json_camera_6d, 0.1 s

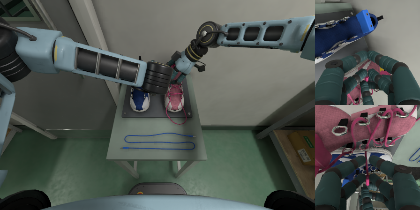R 45 -112 560, -53 43 73, 1 86 -50, 4, tips 19 -10 131, 19 10 131, -19 10 131, -19 -11 131. L -16 -127 536, -7 -28 96, 37 -90 -23, 0, tips 19 7 130, 19 -7 130, -19 -8 131, -19 8 131. Base. Head 0 55. Camera 1371, 0 -56 -83
{"right": {"position": [0.045, -0.112, 0.560], "rotation": [0.847, 0.256, 0.465, 0.015, 0.864, -0.503], "gripper": 0.004, "thumb": [0.019, -0.010, 0.131], "index": [0.019, 0.010, 0.131], "middle": [-0.019, 0.010, 0.131], "ring": [-0.019, -0.011, 0.131]}, "left": {"position": [-0.016, -0.127, 0.536], "rotation": [-0.925, -0.342, -0.165, 0.373, -0.898, -0.233], "gripper": 0.000, "thumb": [0.019, 0.007, 0.130], "index": [0.019, -0.007, 0.130], "middle": [-0.019, -0.008, 0.131], "ring": [-0.019, 0.008, 0.131]}, "base": [0.000, 0.000, 0.000], "head": [0.001, 0.959]}

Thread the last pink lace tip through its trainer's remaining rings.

{"right": {"position": [0.045, -0.112, 0.561], "rotation": [0.851, 0.243, 0.466, 0.025, 0.867, -0.497], "gripper": 0.001, "thumb": [0.019, -0.005, 0.131], "index": [0.019, 0.005, 0.131], "middle": [-0.019, 0.009, 0.131], "ring": [-0.019, -0.010, 0.131]}, "left": {"position": [-0.016, -0.127, 0.536], "rotation": [-0.925, -0.342, -0.165, 0.373, -0.898, -0.233], "gripper": 0.000, "thumb": [0.019, 0.005, 0.129], "index": [0.019, -0.003, 0.129], "middle": [-0.019, -0.003, 0.129], "ring": [-0.019, 0.004, 0.129]}, "base": [0.000, 0.000, 0.000], "head": [0.001, 0.959]}
